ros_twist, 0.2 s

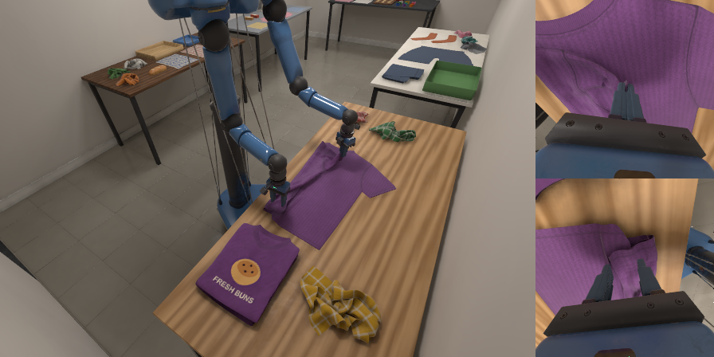R 418 -322 869, 0 0 -100, -100 0 0, 44. L 542 143 873, 0 0 -100, 88 -47 0, 3. Base. Camera 858 -1035 1798, -41 60 -68, 84 54 -4

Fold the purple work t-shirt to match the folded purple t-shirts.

right_twist: {linear: {x: 0.021, y: 0.017, z: -0.055}, angular: {x: -0.02, y: 0.01, z: 0.00}}
right_gripper: {position: 0.037}
left_twist: {linear: {x: 0.000, y: 0.000, z: 0.000}, angular: {x: 0.00, y: 0.00, z: 0.00}}
left_gripper: {position: 0.000}
cmd_vel: {linear: {x: 0.000, y: 0.000}, angular: {z: 0.00}}
